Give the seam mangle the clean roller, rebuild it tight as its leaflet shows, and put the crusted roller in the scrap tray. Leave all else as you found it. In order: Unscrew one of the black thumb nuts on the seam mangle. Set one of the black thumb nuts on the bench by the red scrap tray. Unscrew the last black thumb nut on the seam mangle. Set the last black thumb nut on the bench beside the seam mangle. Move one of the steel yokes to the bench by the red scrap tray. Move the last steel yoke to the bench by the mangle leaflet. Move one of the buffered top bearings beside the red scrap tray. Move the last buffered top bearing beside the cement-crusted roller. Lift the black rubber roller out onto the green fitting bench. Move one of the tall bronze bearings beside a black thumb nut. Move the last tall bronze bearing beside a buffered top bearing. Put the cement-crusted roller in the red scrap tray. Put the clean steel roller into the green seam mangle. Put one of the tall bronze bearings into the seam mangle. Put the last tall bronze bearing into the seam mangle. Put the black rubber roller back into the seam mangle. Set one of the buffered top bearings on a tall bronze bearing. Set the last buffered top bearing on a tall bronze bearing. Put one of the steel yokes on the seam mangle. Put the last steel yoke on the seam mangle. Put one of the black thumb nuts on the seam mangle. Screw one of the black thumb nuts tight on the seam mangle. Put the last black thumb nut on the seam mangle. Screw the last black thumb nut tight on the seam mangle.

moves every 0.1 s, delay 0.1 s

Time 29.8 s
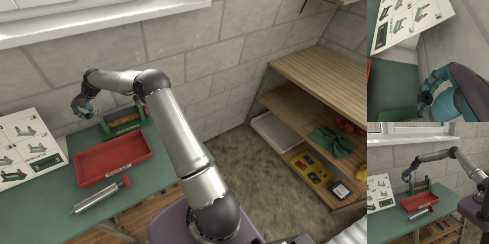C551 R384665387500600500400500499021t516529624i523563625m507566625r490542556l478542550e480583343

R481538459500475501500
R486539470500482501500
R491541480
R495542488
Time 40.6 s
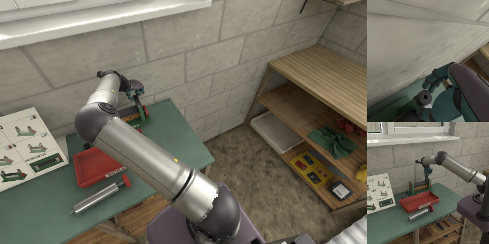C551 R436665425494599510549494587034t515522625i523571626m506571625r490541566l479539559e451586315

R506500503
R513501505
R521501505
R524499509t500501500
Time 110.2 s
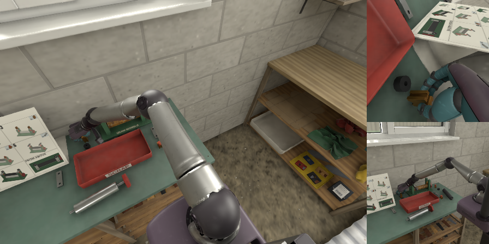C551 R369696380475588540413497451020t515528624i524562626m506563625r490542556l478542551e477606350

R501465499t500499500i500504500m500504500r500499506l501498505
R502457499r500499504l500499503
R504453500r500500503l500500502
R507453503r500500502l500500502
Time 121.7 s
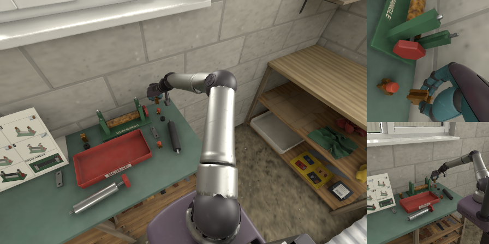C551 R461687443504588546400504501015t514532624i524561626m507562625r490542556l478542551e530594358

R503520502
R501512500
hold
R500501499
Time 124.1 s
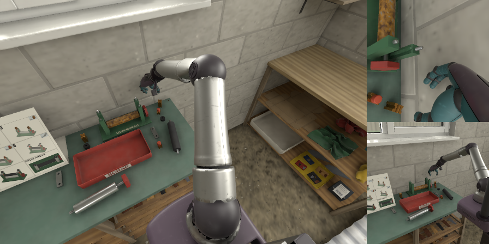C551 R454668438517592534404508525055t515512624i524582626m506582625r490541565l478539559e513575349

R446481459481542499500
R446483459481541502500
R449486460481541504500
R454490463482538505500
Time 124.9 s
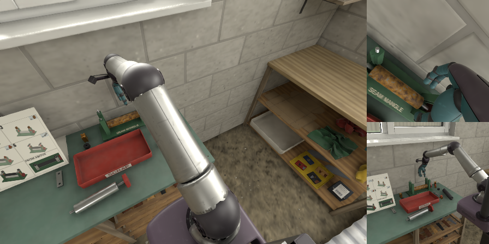C551 R424661412517595476451530582055t515512624i524582626m506582625r490541566l478539559e477573334

R500517497
hold
hold
hold
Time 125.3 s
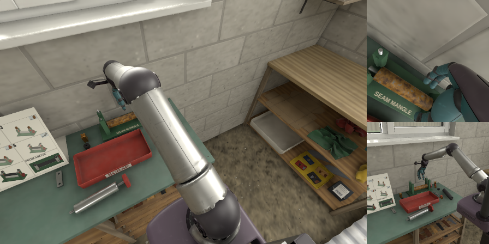C551 R422667410515595473454531584055t515512624i524582626m506582625r490541566l478539559e475575334

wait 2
R501499500
R501504500
R501512500
R501522499
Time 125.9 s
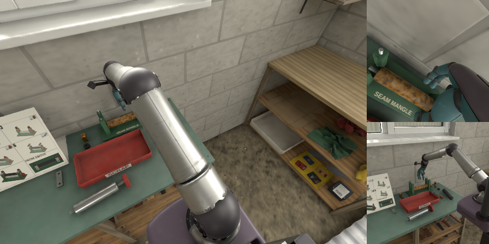C551 R422668410515595473454531583055t515512624i524582626m506582625r490541566l478539559e474576334

R502530499
R502534500
R502537500
R501535500
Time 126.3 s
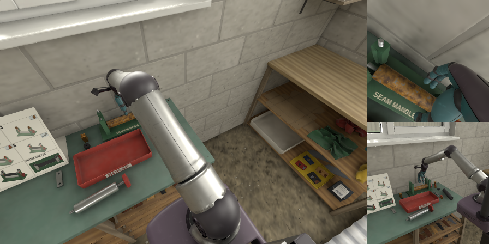C551 R422679410515595473454531583055t515512624i524582626m506582625r490541566l478539559e473580336

R501534499
R501528499
R501522499
R502514500
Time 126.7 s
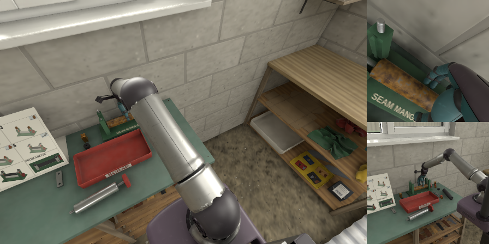C551 R422690410515595473454531583055t515512624i524582626m506582625r490541566l478539559e471586339

R502507500
hold
hold
hold
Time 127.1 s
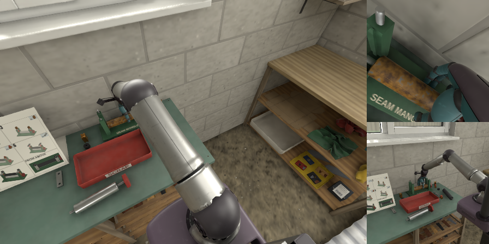C551 R422693410515595473454531583055t515512624i524582626m506582625r490541566l478539559e471588340

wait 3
R502499500
hold
hold
Rt500512500i500488500m500488500
hold
Rt500511500i499488500m500488500
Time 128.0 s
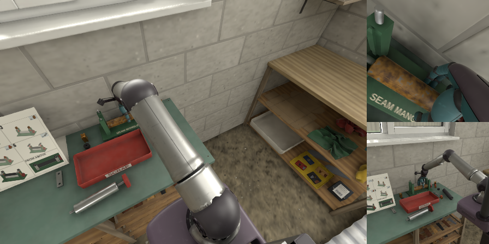C551 R422693411515595473454531583051t515514625i524580626m506580626r490541566l478539559e471588340

Rt500503499i499498499m500498499r500500499l501500500
Rt501515496i499493498m500493497r500500498l501500498
Rt502527491i498487496m500488494r500500497
Rt503531489i498484496m500485494r500500497l500500497
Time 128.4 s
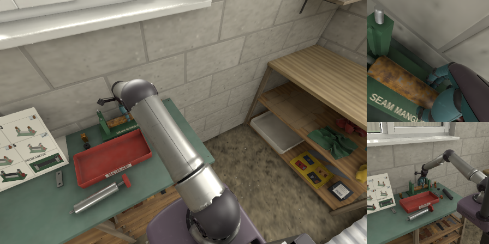C551 R422693410515595473454531583035t515522624i524572625m506572625r491541565l479539558e471588340

Rt503532489i498482495m499483494r499500497
Rr499500497l501500498
Rr500500497l501501498
R501492500l501501498
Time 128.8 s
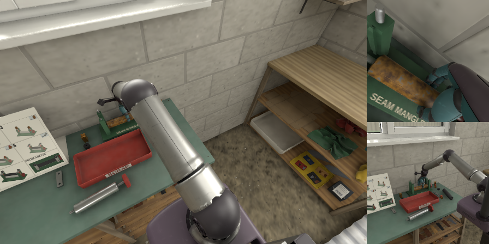C551 R422693410515595473454531583033t515524624i524571625m506571625r490540561l479540556e471588340

R501482500r500501497l500500498
R501470500l500500498
R501459500
R501452500r500501498l500501498
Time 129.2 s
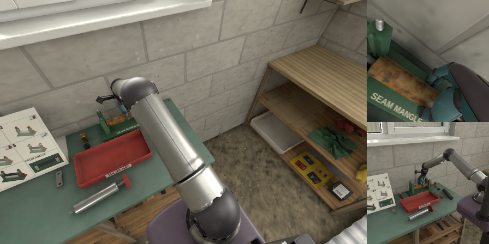C551 R422688410515595473454531583033t515524624i524571625m506572625r490541558l479540553e472586338

R501451500
R501452500
R501453500r499501499l500501499
R501453498
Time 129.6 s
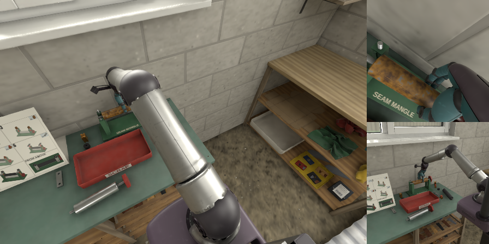C551 R422673410515595473454531583033t515524624i524571625m506572625r490542557l478541551e474578335

R501454494
R499463482
R497477467
R495496451500500499500
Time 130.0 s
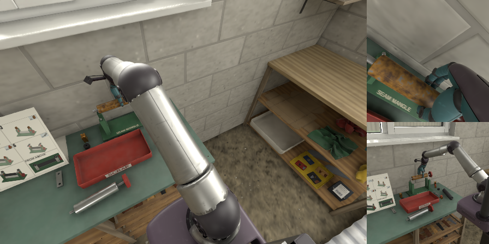C551 R422659407515595473454531584033t515524624i523571625m506572625r490543556l478542551e476571331

R494513441e488478465
R493525436501500498500e485483464
R493531434
R494532433501501498500
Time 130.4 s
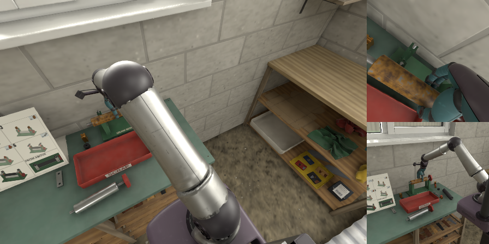C551 R419665388516595474455531584033t515524624i523571625m506571625r489543556l478542551e474563320

R494533433
R494533436
R495535442500500499500
R496535454
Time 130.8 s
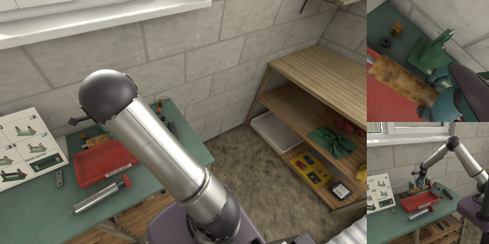C551 R417677366518595474456531584033t515524624i523571625m506571625r489543556l478542551e468560309

R498536467501500499500
R499534480
R501533490
R501528496500500500500
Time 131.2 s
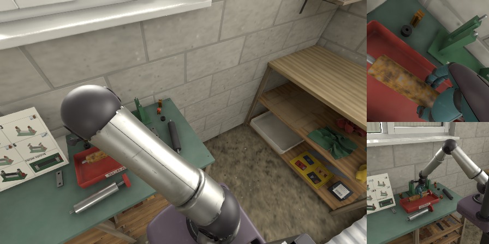C551 R416689356519595475456531585033t515524624i523571625m506571625r489543556l478542551e461564304

R502521498
R501512499
hold
R501500500
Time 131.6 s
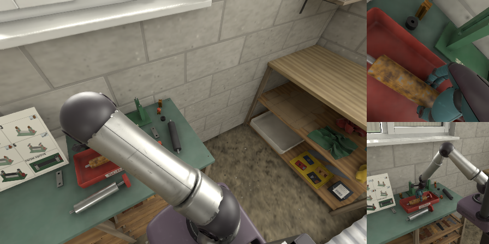C551 R416697355519595475456531584033t515524624i523571625m506571625r489543556l478542551e457569305

Rt502531489i499483496
hold
hold
R501499500t501524493i498487497m500487496
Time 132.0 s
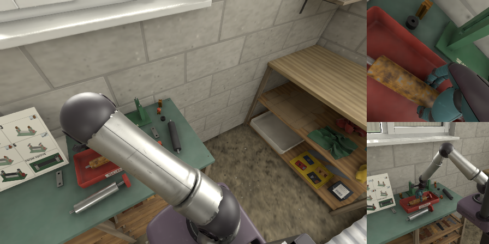C551 R416698355519595475456531584033t515524624i524571625m506572625r489543556l478542551e457569305

Rt501508498i499496499m500495499
R501498500500499500500t500499500i500501500m500501500
R501496500t500497500i500503500m500503500
R501488499t500496500i500505500m500505500
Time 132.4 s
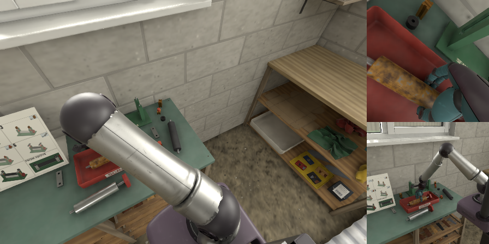C551 R416698355519595475456531584037t515521624i524573625m506573625r489543556l478542551e457570305

R501479499500501500500t501489500i500511500m500511500r500499502l500498504
R502469496t501489500i500508500m500507500r500498506l500499503
R502463491t501493500i500504500r500499504l501498506
R501463479500499500500t500499500l501500503
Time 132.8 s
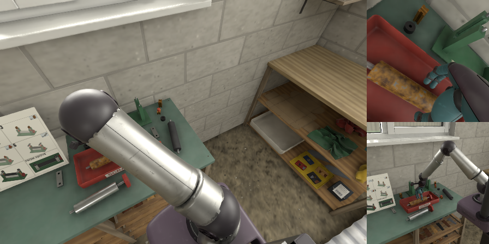C551 R416691355519595475456531585057t515510624i524582626m506582625r490541560l478541554e459566304

R500467467t500502500r500500502l500500503
R500478452500498500500l500500502
R499488441500497500500r500500502
R499496433499497500500r500500502
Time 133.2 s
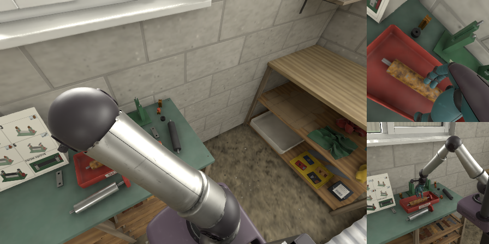C551 R415681343519595476455530584056t515511624i524582626m506582625r490541563l478540558e464558295

R499499431499497500500r500500502l501500501
R499500434499497500500r500500502
R499501440500497500500
R500501452l500499501
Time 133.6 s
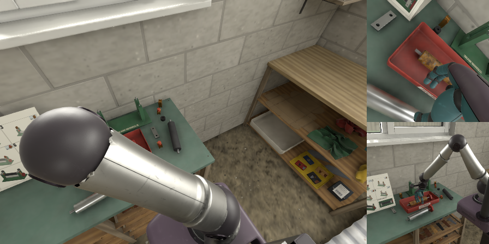C551 R414680321520595476452531582056t515512624i524582626m506582625r490541565l479540559e465554281

R500500465r500499501
R501500480
hold
hold
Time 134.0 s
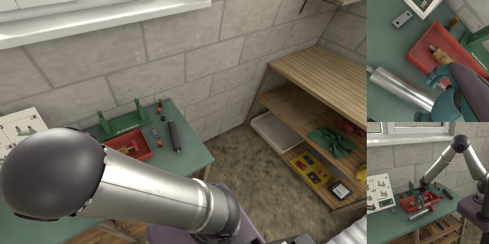C551 R414681310520595476451531582056t515512624i524582626m506582625r490540566l478539560e466553272

R501499499
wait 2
R502508500
R503517500500499500500
R504527500
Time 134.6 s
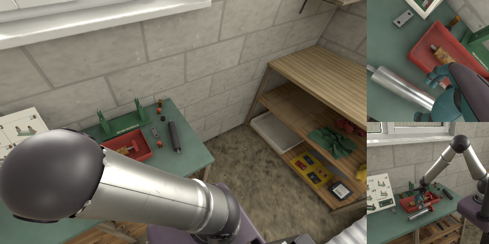C551 R414682309520595476451531581056t515512624i524582626m506582625r490540566l478539560e466553272

R504532500
R504533500
R503531501
R502524500
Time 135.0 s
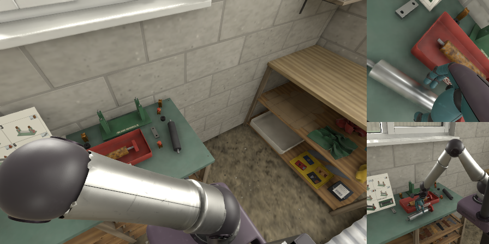C551 R415693309521595476450531581056t515512624i524582626m506582625r490540566l478539560e459559272

R501518500
R501510499
hold
hold
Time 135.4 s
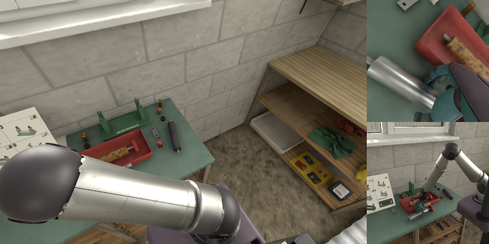C551 R415699309521595476450531581056t515512624i524582626m506582625r490540566l478539560e455564273

hold
Rt500506500i500494500m500494500
Rt500512500i500488500m500488500
Rt500512500i500488500m500488500
Rt500501500i500499500m500499500
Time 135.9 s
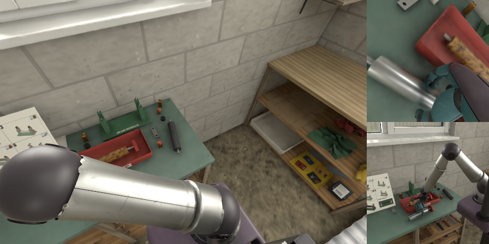C551 R415699309521595476450531581040t515519624i524574626m506574626r490540566l478539560e455564273

Rt500506499i499497499m500497499r500500499l501500499
Rt501519495i498491497m500492496r500500497l501500497
Rt503531490i498484496m500485494
R501499500i498484496r500500497
Rt503531490i498482496m499483495r500500497l501501497
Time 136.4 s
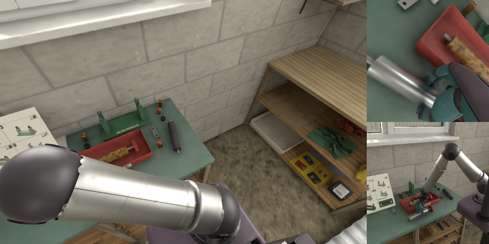C551 R415699309521595476450531581034t515523624i523572625m506572625r490540563l479539557e455564273

hold
R501496500r500500497
R501488501t503531489r500501497l500500498
R502477503
